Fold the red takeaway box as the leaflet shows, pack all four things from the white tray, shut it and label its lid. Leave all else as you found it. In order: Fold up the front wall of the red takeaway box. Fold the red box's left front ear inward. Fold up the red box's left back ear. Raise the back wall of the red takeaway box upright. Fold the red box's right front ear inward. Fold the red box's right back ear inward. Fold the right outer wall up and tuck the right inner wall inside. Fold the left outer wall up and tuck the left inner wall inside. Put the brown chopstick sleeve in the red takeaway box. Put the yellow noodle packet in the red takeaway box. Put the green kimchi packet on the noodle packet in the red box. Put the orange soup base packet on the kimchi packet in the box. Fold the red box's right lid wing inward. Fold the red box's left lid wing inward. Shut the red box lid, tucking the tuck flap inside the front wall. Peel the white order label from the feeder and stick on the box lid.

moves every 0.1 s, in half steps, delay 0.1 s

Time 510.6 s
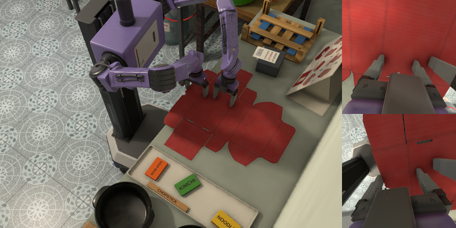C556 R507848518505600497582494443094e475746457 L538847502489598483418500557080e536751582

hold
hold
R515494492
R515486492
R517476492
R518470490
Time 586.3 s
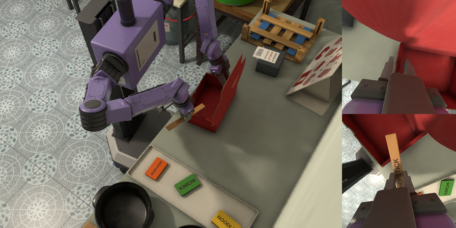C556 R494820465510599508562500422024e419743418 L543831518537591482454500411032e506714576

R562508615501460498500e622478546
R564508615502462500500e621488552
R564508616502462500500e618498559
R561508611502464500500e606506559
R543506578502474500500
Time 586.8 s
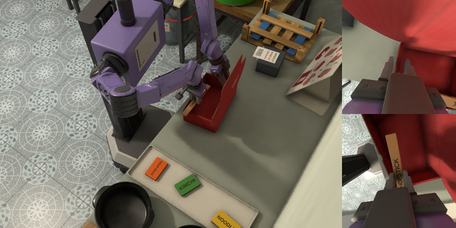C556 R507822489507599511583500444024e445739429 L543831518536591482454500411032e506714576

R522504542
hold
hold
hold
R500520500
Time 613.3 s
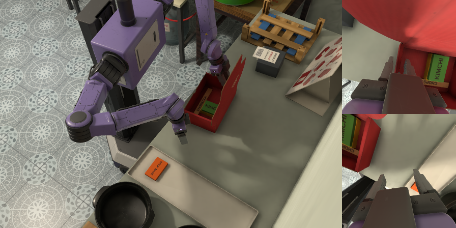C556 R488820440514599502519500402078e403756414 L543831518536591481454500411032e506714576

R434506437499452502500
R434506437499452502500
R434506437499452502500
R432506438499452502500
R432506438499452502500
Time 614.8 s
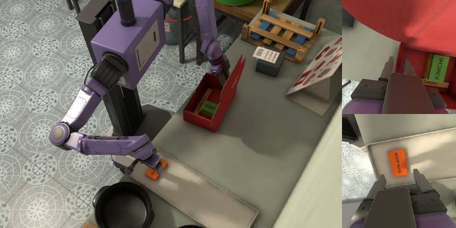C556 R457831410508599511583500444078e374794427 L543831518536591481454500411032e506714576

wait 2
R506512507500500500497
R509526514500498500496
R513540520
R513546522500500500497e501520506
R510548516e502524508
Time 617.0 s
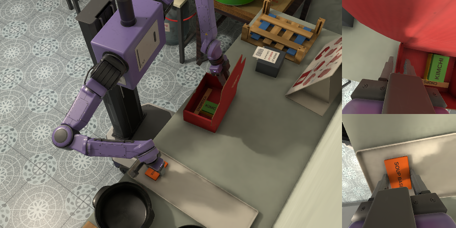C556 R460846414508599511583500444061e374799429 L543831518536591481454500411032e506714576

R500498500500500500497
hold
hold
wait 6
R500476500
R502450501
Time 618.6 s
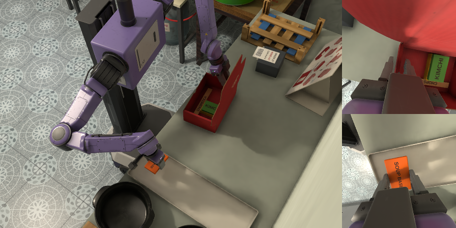C556 R462831416508599510580500439056e376791425 L543831518536591481454500411032e506714576

R556460555502544500500
R558478556502546500500
R558488556500546498500
R558494556500546498500
R556496557500546498500
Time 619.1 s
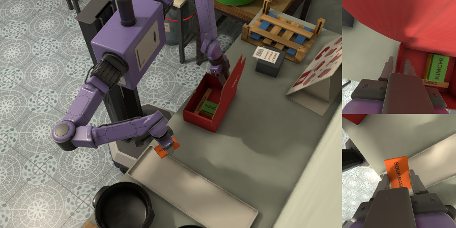C556 R474822428511599507556500417056e384776418 L543831518536591482454500411032e506714576

R556498557502546500500
R558496556502546500500
R558496556501546498500
R561496558500546498500
R562496562500546498500
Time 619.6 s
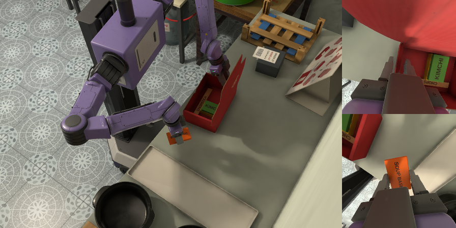C556 R486821441513599503524500403056e399759414 L543831518537591482454500411032e506714576

R565498567501546498500
R569498576501546498500
R573500586501546498500
R578502595500542498500
R579504601500538498500
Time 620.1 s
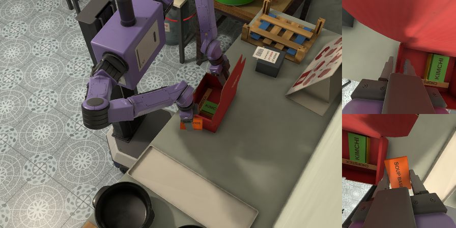C556 R500820456513599498489500401056e422741420 L543831518537591482454500411032e506714576

R578506605501536498500e624458574
R578506605501534498500e617472578
R576506606501532498500e610482583
R573506600501530498500e598488586
R552504572501520498500
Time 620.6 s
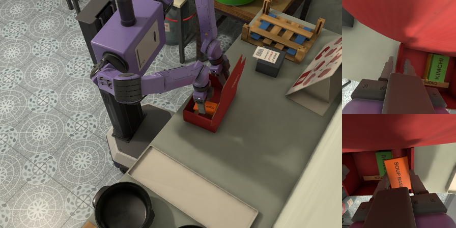C556 R516822479512599494462499407056e449731437 L543831518536591482454500411032e506714576

hold
hold
hold
hold
R502500500
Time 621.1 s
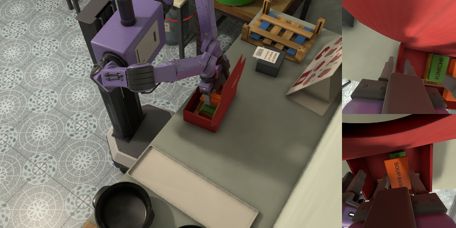C556 R522822488513599494454500411056e457730445 L543831518536591481454500411032e506714576

hold
R502500500
R502500500
hold
hold
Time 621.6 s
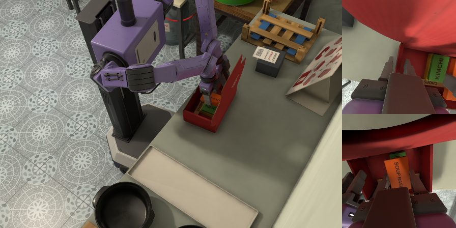C556 R523822488513599494454500411056e457730445 L543831518536591481454500411032e506714576

hold
R503520497
R505540495
R507560494
R507564496e527530502
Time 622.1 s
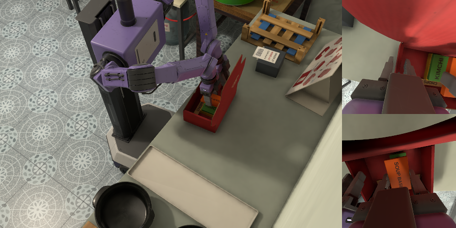C556 R523825488513599494454500411056e458731445 L543831518536591481454500411032e506714576

R504558499e523530501
R501546498
R500526498
R500512500
hold
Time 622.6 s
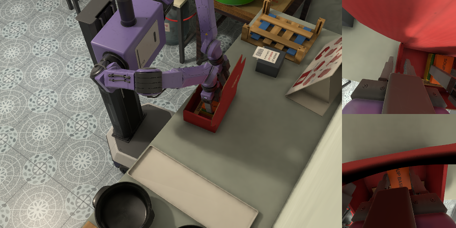C556 R524837487513599494454500411056e463737446 L543831518536591481454500411032e506714576

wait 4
R498498500
hold
R498498500
hold
hold
R500498500500500500509
hold
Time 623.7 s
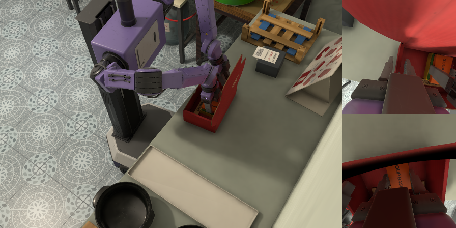C556 R524837487513599494454500411056e463737446 L543831518536591481454500411032e506714576

hold
hold
R496478501
R490440502
R483416496501494498500e452462480
R479418482502484491500e438472461
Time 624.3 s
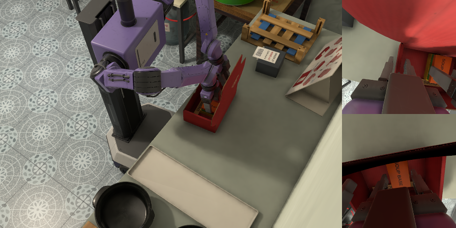C556 R524833487513599494454500411065e461734446 L543831518536591481454500411032e506714576

R477442464503474487497e429494441
R480468447506466482500
R480484439506462482497
R479492437508462480500
R479494437506460480497
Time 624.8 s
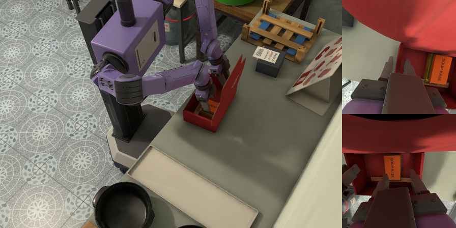C556 R519821479523597501472507404059e445733433 L543831518536591481454500411032e506714576

R479496437506460480500
R479496437506460480497e403572436
R479496437508460480500e401574447
R479494437508460480497e404574459
R477494438508460480500
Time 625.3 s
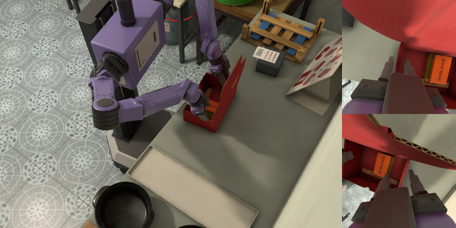C556 R515820465536592515504515401053e425746418 L543831518536591481454500411032e506714576

R477492438505460478497
R475494438505460478500
R478494439505460478497
R480494441508460480500
R487494445508460480497 L502506500
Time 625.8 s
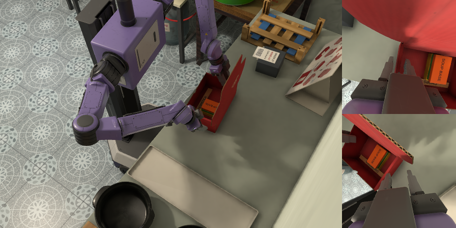C556 R510819452543584532536517408044e406760413 L543831518536591481454500411032e506714576

R497494451507458478500 L502520500500502500500
R508496457505458478497 L503538497e504516466
R522498462505460478500 L505552497e505524452
R532500470505460478497 L503558497500500500479e504528448
R542500476507460478500 L502556500
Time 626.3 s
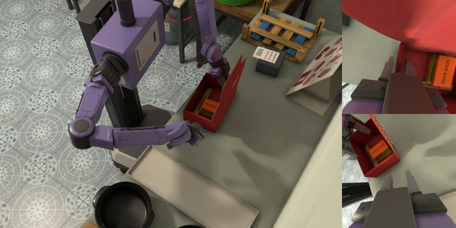C556 R510817441543575550564513425038e403765413 L543837517536591481453500412032e507716571

R547500481507460478497 L500546500
R553502481507460478500 L498550500
R558504486506462480497 L500544500
R556504495506464482500 L502534500
R550502521505472486497
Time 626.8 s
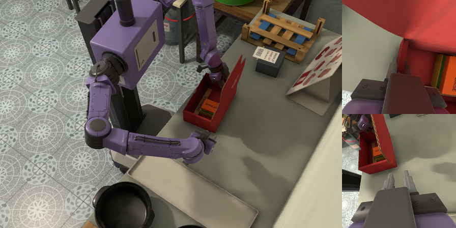C556 R519817437537565566585505448029e419765412 L543844517537591481453500411015e507720564

R543502552502482491500
R533502560501492496497
R520502543
R510502518500500500497
hold
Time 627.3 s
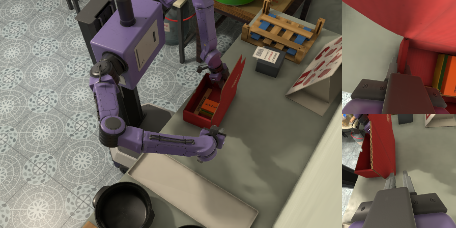C556 R527818445531562572592500460023e429765414 L543845517536591481454500411014e507721563

hold
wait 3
R508504498
hold
R508504498
hold
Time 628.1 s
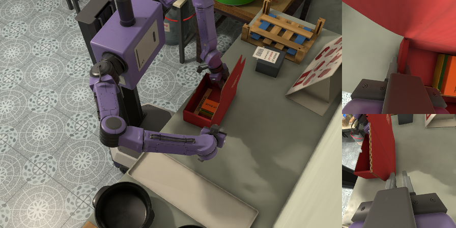C556 R528818445531562572592500460020e430765414 L543845517536591481454500411014e507721563

hold
R483502508
R465502518
R458500524e451506491
R465498527
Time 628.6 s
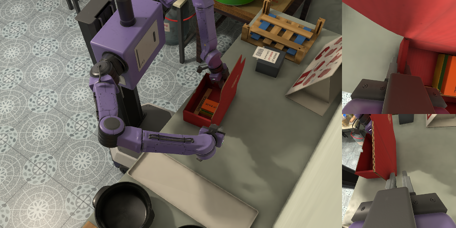C556 R525818447531562572592500460020e427765413 L543845517536591481454500411014e507721563

R478490528
R489478533500500500513
R501460539
R510446541502500500508
R518438543
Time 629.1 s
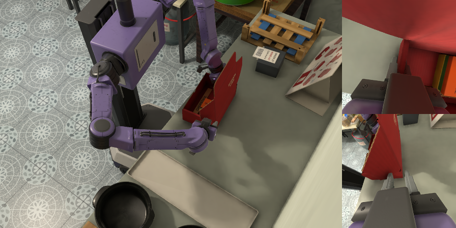C556 R520815453532562571592499460033e420765412 L543845517535591480453499412014e508721564

R523440544
R523452544
R522468540502500501503
R523484529
R524496517500500502487
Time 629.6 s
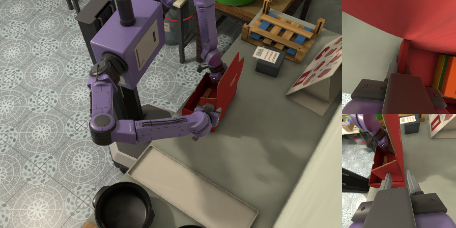C556 R523803462532562572592499460042e423760413 L543845517535592480453499412014e508721564

R526502504 L506516501501500498500
R524502498500500500474
R520504497
R516504496
R512504497
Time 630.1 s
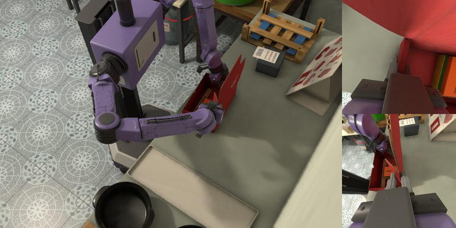C556 R526802463532561572592500460017e427759414 L543845517535592481453500412014e508721563

hold
L506516499
R506504501500500500492
R506504501500500500492
hold
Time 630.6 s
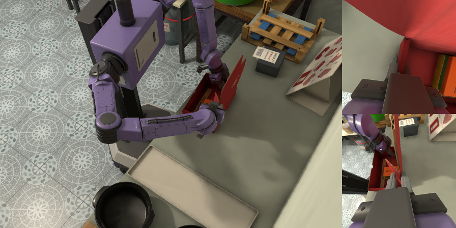C556 R527802463532561572592499460009e428759414 L543845517535592481453500412014e507721563

R506504501500502502495
hold
hold
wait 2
R503502503
R499502504500500500515
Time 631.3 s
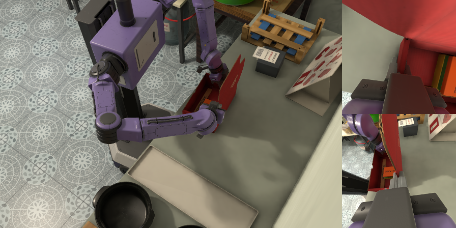C556 R527802463532561572592500460004e428759414 L543845517535592482453500412014e507721563

R491504504
R486504503500500500525
R482504494
R482502486500500502507 L506514499499500496522
R487502487 L506504499
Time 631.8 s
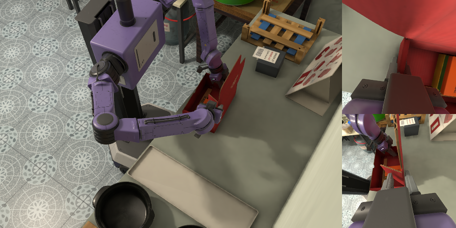C556 R525803464532561572592499460034e425760414 L543845517535592482453500412014e507721563

R493504487500500500512 L506488499500500498500
R486508475 L502460500502500501500e505480540
R469512456498500500500 L498432500504500507500e523476581
R454516461497500503500 L488406503508500515500e537478615
R447520486491502504497 L481394508511502522500e537488625
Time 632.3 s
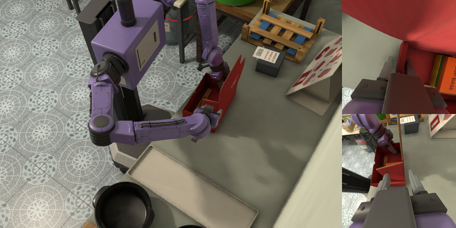C556 R521804458532561572591500460053e420761413 L543840518533593483454501411036e509718570

R432528518485504508500 L485402514509510522500e534500619
R418538544478506511485 L496424519502520518500
R408544563475508514500 L509452522494530508500
R412544574473508515500 L518474525486536501497
R438540586473506515500 L524488525483540498500
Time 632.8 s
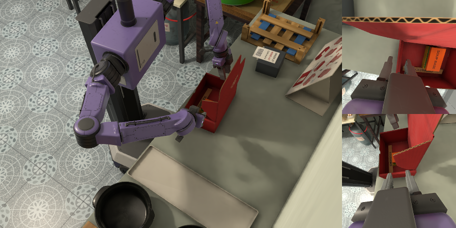C556 R505810461531571563590500456037e406763413 L541821520520597484445497416036e516718595

R474536599475504514500e541478499 L526496525483542496500
R505532612476500514500 L528498524481542496500
R525528617478500511500 L529500526481540496496e525566599
R534526621480500511500 L526498525481540496500e519574600
R536524621482500510490 L524496525480540494500
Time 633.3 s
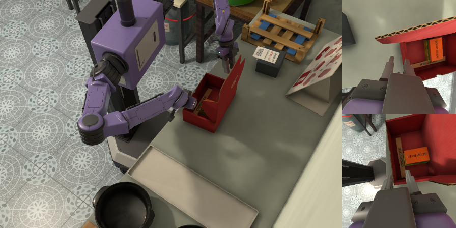C556 R499818483525585547589500454037e416757413 L547819526514593465422489438029e521728616

R536530609483500508500 L524496525480540494500
R532540591487500507500 L524496525480540494497
R526556568 L524496523481540496500
R522568548e579508539 L524496523480542494500
R521576536e569528531 L525496519480542494500
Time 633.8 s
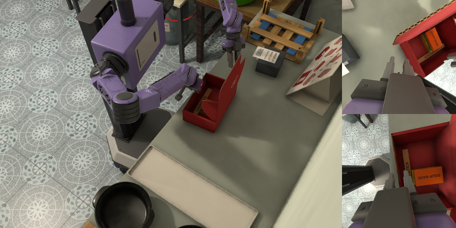C556 R506826505519591536589500454027e445744426 L552818532504586449407485467026e522745634

R519578530e562532529 L524496517480540494494
R516562523e546526522 L527498512480540494500
R509538512e526516513 L528498508480540494500
Re510506506 L531498499480542494500
R502504500500500500474 L533498492481542496500
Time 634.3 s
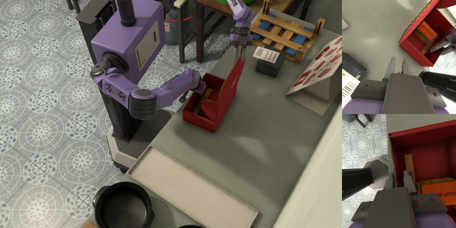C556 R509840512519591536589500454027e457749431 L558818535490578438401486499020e522757640

R500502498 L535498484481542496500
R500504500 L540500476480540494500
R500506500 L542502470480540494500
L541502466480540494500
L536502461480538494500
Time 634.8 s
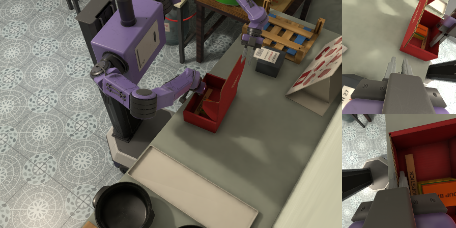C556 R509841512519591536589500454007e457749432 L566818532472569433405492531020e529760632

L525502457483534496500
R500510500 L500502447487524497500
R500514500 L471502437491514498500
R500516500 L465500447496506499500
L476500469
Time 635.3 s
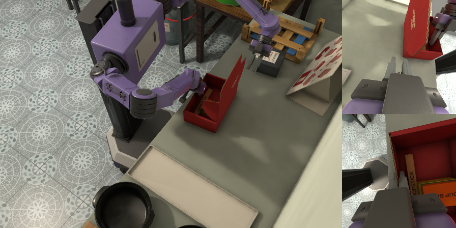C556 R509841512519591536588500453007e457749432 L569818522459562434415500553020e536764618

hold
hold
hold
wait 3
L505502497
hold
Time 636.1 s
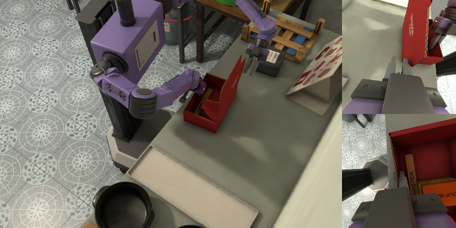C556 R509841512519591536588500453007e457749432 L565818518458562433415500553020e536763617

hold
hold
L486500509
L469500517
L457500520
